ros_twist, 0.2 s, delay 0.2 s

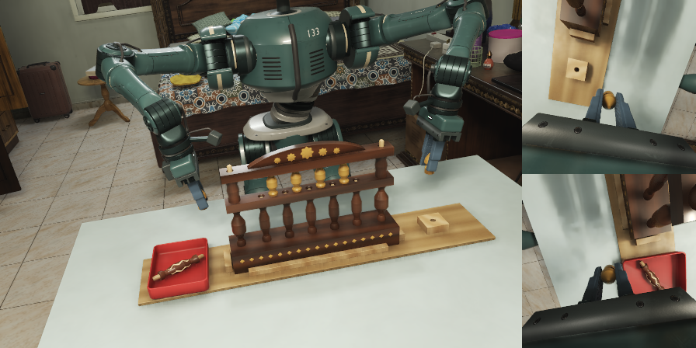R 515 -303 114, 1 22 -98, 100 1 1, 22. L 530 212 119, 1 -20 -98, -100 0 -1, 21. Base. Camera 1441 -247 623, -89 8 -45, 14 98 -11

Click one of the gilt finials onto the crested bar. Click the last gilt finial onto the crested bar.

right_twist: {linear: {x: 0.068, y: 0.064, z: 0.209}, angular: {x: 0.00, y: 0.00, z: 0.00}}
right_gripper: {position: 0.000}
left_twist: {linear: {x: 0.044, y: -0.126, z: 0.200}, angular: {x: -0.04, y: 0.01, z: 0.00}}
left_gripper: {position: 0.000}
cmd_vel: {linear: {x: 0.000, y: 0.000}, angular: {z: 0.00}}
